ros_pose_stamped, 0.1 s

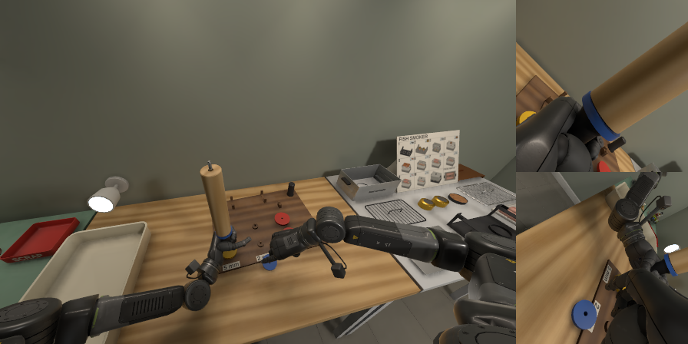R 341 -172 83, 27 0 -96, 2 100 1, 72, tips 15 -12 123, 15 106 124, 6 44 74, -10 40 67, -22 39 62. L 448 -64 131, 27 -96 7, -96 -27 -2, 12, tips 7 -4 123, 20 -28 77, 5 -33 71, -9 -31 67, -19 -30 65. Base. Head -15 36. Camera 79 -24 647, 78 -21 -59, -26 -97 0
right_pose: {position: {x: 0.3414, y: -0.1715, z: 0.0830}, orientation: {x: 0.010, y: 0.990, z: 0.002, w: 0.138}}
right_gripper: {position: 0.0715}
right_thumb: {thumb_x: 0.0149, thumb_y: -0.0118, thumb_z: 0.1231}
right_index: {index_x: 0.0149, index_y: 0.1059, index_z: 0.1236}
right_middle: {middle_x: 0.0064, middle_y: 0.0436, middle_z: 0.0744}
right_ring: {ring_x: -0.0099, ring_y: 0.0398, ring_z: 0.0668}
right_little: {little_x: -0.0216, little_y: 0.0385, little_z: 0.0621}
left_pose: {position: {x: 0.4475, y: -0.0638, z: 0.1315}, orientation: {x: 0.540, y: -0.419, z: 0.585, w: 0.436}}
left_gripper: {position: 0.0119}
left_thumb: {thumb_x: 0.0066, thumb_y: -0.0039, thumb_z: 0.1233}
left_index: {index_x: 0.0202, index_y: -0.0282, index_z: 0.0770}
left_middle: {middle_x: 0.0054, middle_y: -0.0333, middle_z: 0.0711}
left_ring: {ring_x: -0.0090, ring_y: -0.0310, ring_z: 0.0673}
left_little: {little_x: -0.0190, little_y: -0.0298, little_z: 0.0650}
base: {forward: 0.0000, left: 0.0000, turn_left: 0.000}
head: {pan: -0.260, tilt: 0.628}

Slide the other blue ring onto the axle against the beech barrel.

right_pose: {position: {x: 0.3444, y: -0.1658, z: 0.0739}, orientation: {x: 0.010, y: 0.990, z: 0.002, w: 0.138}}
right_gripper: {position: 0.0549}
right_thumb: {thumb_x: 0.0150, thumb_y: 0.0023, thumb_z: 0.1243}
right_index: {index_x: 0.0149, index_y: 0.0962, index_z: 0.1257}
right_middle: {middle_x: 0.0065, middle_y: 0.0435, middle_z: 0.0741}
right_ring: {ring_x: -0.0101, ring_y: 0.0398, ring_z: 0.0669}
right_little: {little_x: -0.0209, little_y: 0.0392, little_z: 0.0594}
left_pose: {position: {x: 0.4476, y: -0.0637, z: 0.1320}, orientation: {x: 0.542, y: -0.422, z: 0.583, w: 0.434}}
left_gripper: {position: 0.0129}
left_thumb: {thumb_x: 0.0064, thumb_y: -0.0039, thumb_z: 0.1233}
left_index: {index_x: 0.0202, index_y: -0.0283, index_z: 0.0775}
left_middle: {middle_x: 0.0054, middle_y: -0.0344, middle_z: 0.0680}
left_ring: {ring_x: -0.0096, ring_y: -0.0314, ring_z: 0.0650}
left_little: {little_x: -0.0166, little_y: -0.0305, little_z: 0.0626}
base: {forward: 0.0000, left: -0.0002, turn_left: 0.000}
